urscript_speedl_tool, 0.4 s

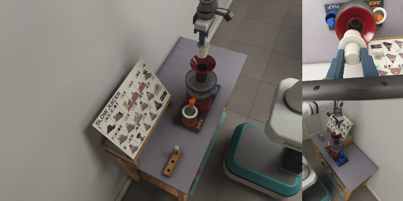R 140 671 709, 0 100 1, -48 1 -88, 27. Camera 1177, -10 84 53, 99 12 0

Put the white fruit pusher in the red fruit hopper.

speedl(in_tool([0.020, 0.016, 0.057, 0.00, 0.00, 0.00]), a=5)
rq_move(211)
